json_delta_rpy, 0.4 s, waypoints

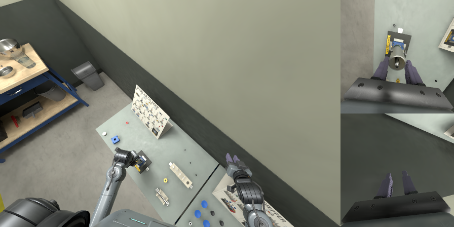R 363 -300 354, 71 0 -71, 0 100 -1, 30. L 209 266 192, 0 0 -100, 87 -50 0, 45. Base. Head 15 64. Camera 220 16 1032, 42 11 -90, 26 -97 0

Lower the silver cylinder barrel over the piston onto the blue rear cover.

{"left": {"position": {"x": 0.4, "y": -0.1, "z": -20.0}, "grip": 0.38}, "head": {"pan": 0.1, "tilt": 0.0}}
